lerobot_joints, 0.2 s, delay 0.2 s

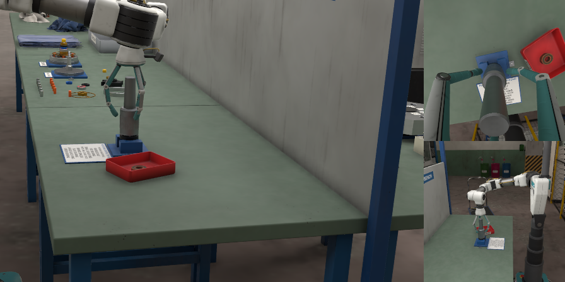R joints 76 27 -86 98 -103 90 27, 458 -8 120, 0 0 -100, -72 -69 0, 65, tips 0 -39 199, 34 19 199, -34 19 200. Torso joints 418. Base. Camera -57 -1966 610, 36 89 -27, 93 -36 5
{"j1.pos": 76.5, "j2.pos": 27.5, "j3.pos": -85.8, "j4.pos": 98.4, "j5.pos": -103.0, "j6.pos": 89.8, "j7.pos": 26.8, "grip.pos": 37, "thumb_x.pos": 0.0, "thumb_y.pos": -39.0, "thumb_z.pos": 199.4, "index_x.pos": 33.6, "index_y.pos": 19.3, "index_z.pos": 199.2, "middle_x.pos": -33.5, "middle_y.pos": 19.2, "middle_z.pos": 199.5, "t1.pos": 418.3, "forward.pos": 0.0, "left.pos": 0.0, "turn_left.pos": 0.0}

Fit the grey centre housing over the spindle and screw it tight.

{"j1.pos": 79.2, "j2.pos": 27.6, "j3.pos": -89.3, "j4.pos": 98.4, "j5.pos": -101.0, "j6.pos": 87.2, "j7.pos": -32.5, "grip.pos": 37, "thumb_x.pos": 0.0, "thumb_y.pos": -39.0, "thumb_z.pos": 199.4, "index_x.pos": 33.2, "index_y.pos": 19.5, "index_z.pos": 199.3, "middle_x.pos": -33.9, "middle_y.pos": 19.3, "middle_z.pos": 199.6, "t1.pos": 418.2, "forward.pos": 0.0, "left.pos": 0.0, "turn_left.pos": 0.0}
